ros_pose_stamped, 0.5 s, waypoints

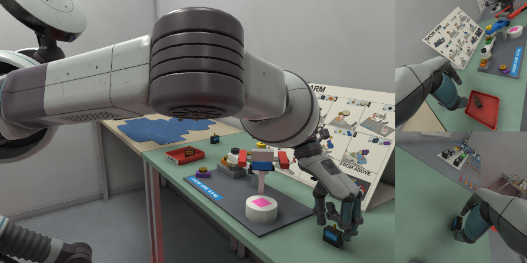R 795 -395 40, 0 -2 -100, 19 -98 2, 30, tips 22 23 153, 22 93 155, 9 54 93. L 607 250 171, 4 -1 -100, -91 41 -4, 25, tips 21 -26 153, 22 -90 154, 9 -55 93. Base. Camera 332 -915 458, 25 93 -28, 96 -26 -2
right_pose: {position: {x: 0.7947, y: -0.3948, z: 0.0396}, orientation: {x: 0.995, y: 0.096, z: 0.001, w: 0.010}}
right_gripper: {position: 0.0299}
right_thumb: {thumb_x: 0.0217, thumb_y: 0.0232, thumb_z: 0.1528}
right_index: {index_x: 0.0215, index_y: 0.0929, index_z: 0.1546}
right_middle: {middle_x: 0.0089, middle_y: 0.0542, middle_z: 0.0928}
left_pose: {position: {x: 0.6070, y: 0.2500, z: 0.1712}, orientation: {x: -0.543, y: 0.840, z: -0.014, w: 0.014}}
left_gripper: {position: 0.0254}
left_thumb: {thumb_x: 0.0211, thumb_y: -0.0264, thumb_z: 0.1535}
left_index: {index_x: 0.0222, index_y: -0.0897, index_z: 0.1543}
left_middle: {middle_x: 0.0088, middle_y: -0.0546, middle_z: 0.0927}
base: {forward: 0.0000, left: 0.0000, turn_left: 0.000}

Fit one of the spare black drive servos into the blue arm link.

right_pose: {position: {x: 0.7966, y: -0.3953, z: 0.0296}, orientation: {x: 0.995, y: 0.097, z: 0.004, w: 0.010}}
right_gripper: {position: 0.0179}
right_thumb: {thumb_x: 0.0214, thumb_y: 0.0302, thumb_z: 0.1529}
right_index: {index_x: 0.0224, index_y: 0.0830, index_z: 0.1547}
right_middle: {middle_x: 0.0088, middle_y: 0.0542, middle_z: 0.0928}
left_pose: {position: {x: 0.6063, y: 0.2497, z: 0.1719}, orientation: {x: -0.542, y: 0.841, z: -0.011, w: 0.007}}
left_thumb: {thumb_x: 0.0211, thumb_y: -0.0263, thumb_z: 0.1535}
left_index: {index_x: 0.0222, index_y: -0.0894, index_z: 0.1548}
left_middle: {middle_x: 0.0088, middle_y: -0.0547, middle_z: 0.0929}
base: {forward: 0.0001, left: 0.0001, turn_left: 0.000}
